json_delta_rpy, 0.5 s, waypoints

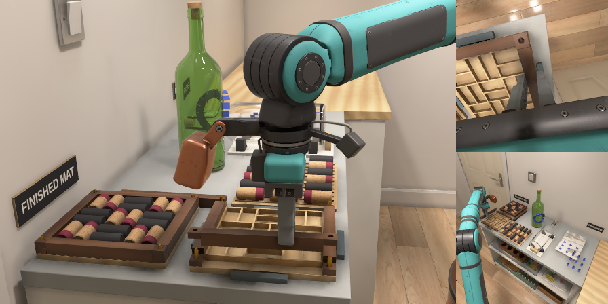R 529 770 70, -1 0 -100, -23 97 0, 17. Camera 338 1398 405, 38 -87 -32, -92 -39 -3

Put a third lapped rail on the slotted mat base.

{"arm": {"position": {"x": 0.3, "y": -0.8, "z": -22.1}, "rotation": {"roll": 0.0, "pitch": -0.1, "yaw": 0.1}, "grip": 0.00}}
